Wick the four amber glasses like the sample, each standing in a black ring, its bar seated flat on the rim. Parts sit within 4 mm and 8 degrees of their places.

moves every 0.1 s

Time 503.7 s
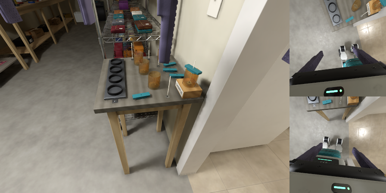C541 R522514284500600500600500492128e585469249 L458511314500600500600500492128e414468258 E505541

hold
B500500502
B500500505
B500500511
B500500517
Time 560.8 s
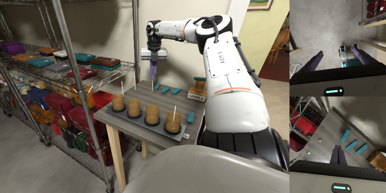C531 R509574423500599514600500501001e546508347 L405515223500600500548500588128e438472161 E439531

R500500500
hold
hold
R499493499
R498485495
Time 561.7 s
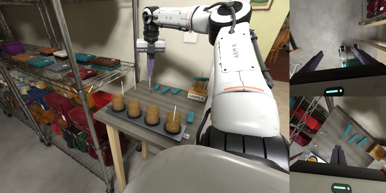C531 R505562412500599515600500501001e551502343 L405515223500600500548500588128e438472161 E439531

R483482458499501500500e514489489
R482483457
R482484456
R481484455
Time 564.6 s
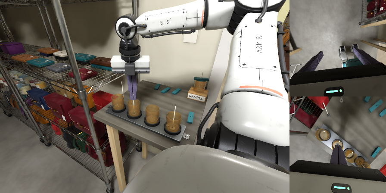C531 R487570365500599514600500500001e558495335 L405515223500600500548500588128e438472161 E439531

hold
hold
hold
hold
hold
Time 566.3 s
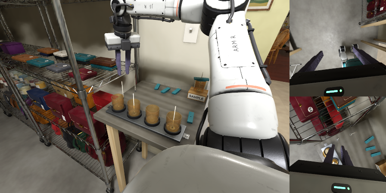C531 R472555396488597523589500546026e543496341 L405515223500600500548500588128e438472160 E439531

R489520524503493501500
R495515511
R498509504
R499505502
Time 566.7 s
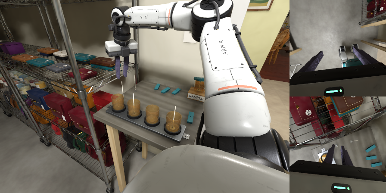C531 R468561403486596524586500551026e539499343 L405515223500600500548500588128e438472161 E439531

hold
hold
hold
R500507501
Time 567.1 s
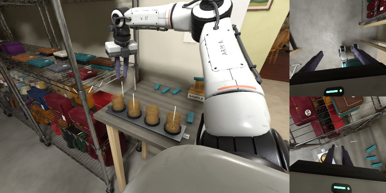C531 R468562403486596524586500551026e539499343 L405515223500600500548500588128e438472161 E439531

R499515501499500500500
R499521502
R498523503500500500487
R499521502
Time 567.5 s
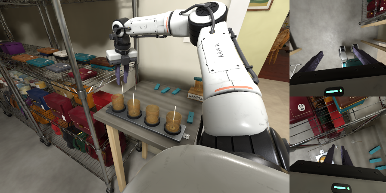C531 R468571404486596524586500551026e538502345 L405515223500600500548500588128e438472161 E439531

R499515501
R500507501
hold
hold
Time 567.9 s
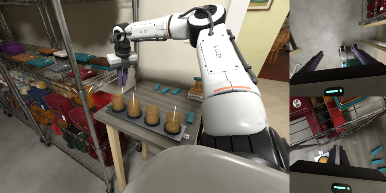C531 R468574405486596524586500551013e538503346 L405515223500600500548500588128e438472161 E439531

R499500500500500500487
R499500500
hold
hold
R500493500
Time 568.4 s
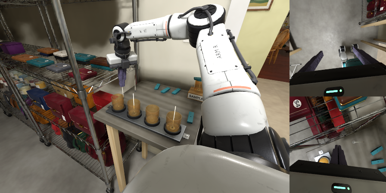C531 R468574405486596524586500551001e538503346 L405515223500600500548500588128e438472161 E439531

R500484499
R500472496
R500464492
R500461484
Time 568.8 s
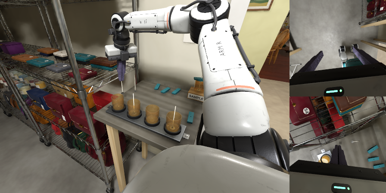C531 R468563403486596524586500551001e539499343 L405515223500600500548500588128e438472161 E439531

R499462476
R499469467
R498478460
R499488458499500500500
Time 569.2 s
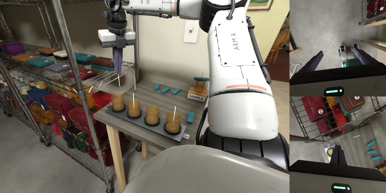C531 R467550391486596524586500551001e543492338 L405515223500600500548500588128e438472161 E439531

R499496461
R499504475
R499508488
R500508496
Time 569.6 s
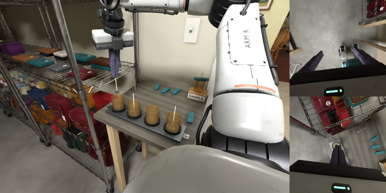C531 R467549377486596524586500551001e547490336 L405515223500600500548500588128e438472161 E439531

R500504499
R500502499
hold
hold
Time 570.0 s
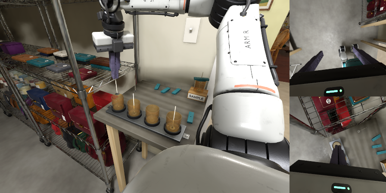C531 R467551377486596523586500551001e547491336 L405515223500600500548500588128e438472161 E439531

hold
R499510499
R499521499
R499533499
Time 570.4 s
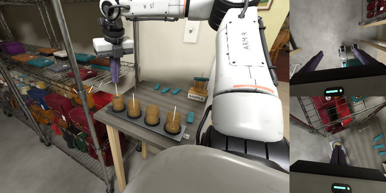C531 R467557376486596523586500551001e547492337 L405515223500600500548500588128e438472161 E439531

R499539500
R500531500
R501520500
R500510499
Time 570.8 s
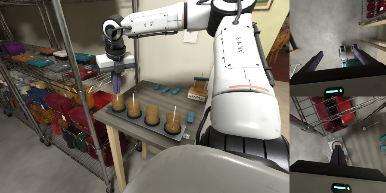C531 R467569376486596523586500551001e548496340 L405515223500600500548500588128e438472161 E439531

R500504500
R500501500
R500501500500500500519
hold
hold
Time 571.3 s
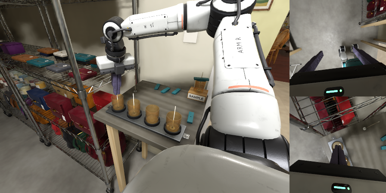C531 R466570376486596524586500551002e548496340 L405515223500600500548500588128e438472161 E439531

hold
hold
hold
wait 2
R500493500
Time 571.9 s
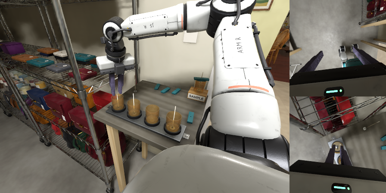C531 R467570376486596523586500551020e548496340 L405515223500600500548500588128e438472161 E439531

R500484500
R500471501
R502463504500500500506
R506465516500503500500
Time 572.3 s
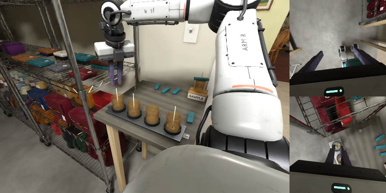C531 R467556378486596523586500550020e548493338 L405515223500600500548500588128e438472161 E439531

R510473529500506500500
R514488539500507500500
R516501544500507500500
R517506546501507500500
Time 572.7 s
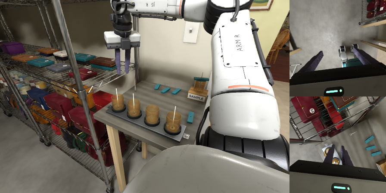C531 R473552395488596524591501541026e545494339 L405515223500600500548500588128e438472161 E439531

R517506546501508500500
R517506546501508500500
R516507545501507500500
R514511542501506500500
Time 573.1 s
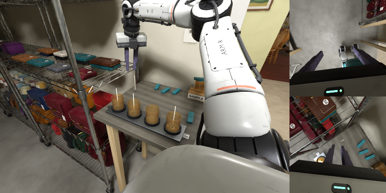C531 R481555415491596525595501531026e539498343 L405515223500600500548500588128e438472160 E439531

R512515536501505500500
R508516522501503499500
R503513509
R501507503
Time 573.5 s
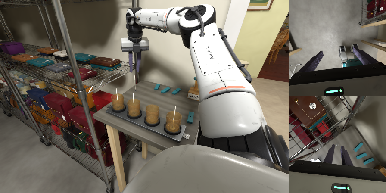C531 R483561424492596526596500527026e533503346 L405515223500600500548500588128e438472161 E439531

R500504501
hold
hold
hold
R500507501
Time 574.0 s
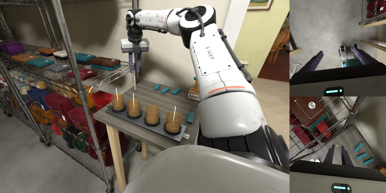C531 R483562424492596526596500527026e534503346 L405515223500600500548500588128e438472161 E439531

R500514503
R499520504
R498523503500500500487
R499520503
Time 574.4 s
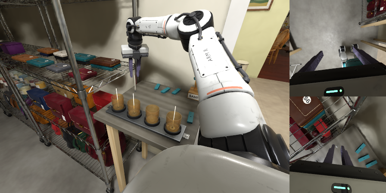C531 R483569425492596526596500527026e533506347 L405515223500600500548500588128e438472161 E439531

R500514503
R500507501
hold
hold
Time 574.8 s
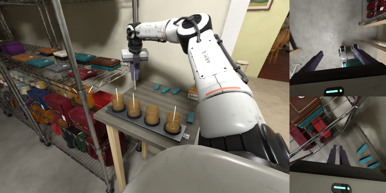C531 R483574426492596526596500527013e533508348 L405515223500600500548500588128e438472161 E439531

R500500500500500500487
hold
hold
hold
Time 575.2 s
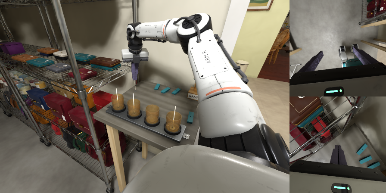C531 R483574426492596527596500527001e533508348 L405515223500600500548500588128e438472161 E439531

R500493498
R502485494
R505477483
R509475472
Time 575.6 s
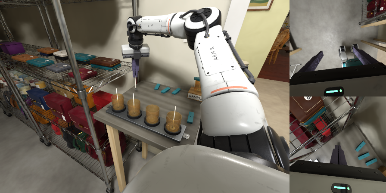C531 R484567420492596527596500527001e537504346 L405515223500600500548500588128e438472160 E439531

R512476462
R514481457
R515484454
R515486453
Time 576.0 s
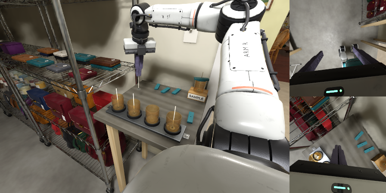C531 R490559404492596527596500527001e555500340 L405515223500600500548500588128e438472161 E439531

R515487453
R515488453
R515488453
R515487453
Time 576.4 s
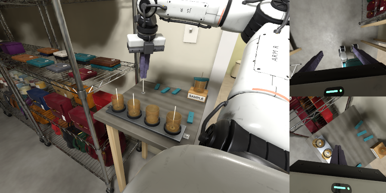C531 R497552381492596528596500527001e569500334 L405515223500600500548500588128e438472161 E439531

R515487452
R515489452
R515493454
R514498459
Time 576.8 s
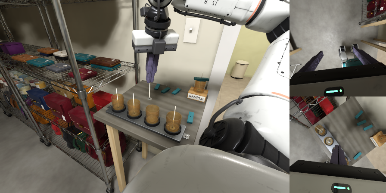C531 R504548361492596528596500527001e579501326 L405515223500600500548500588128e438472161 E439531

R509504472
R504508485
R501507494
R501504498
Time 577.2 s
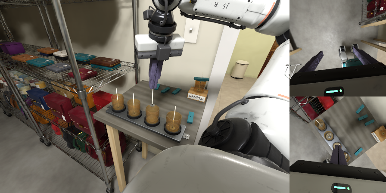C531 R506551355492596527596500527001e583502323 L405515223500600500548500588128e438472161 E439531

R501501499
hold
hold
R500500500
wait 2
R500510500
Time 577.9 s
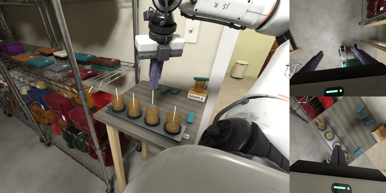C531 R506551355492596526596500527001e583502323 L405515223500600500548500588128e438472161 E439531

R500521500
R500532500
R500537500e505508500
R500530499
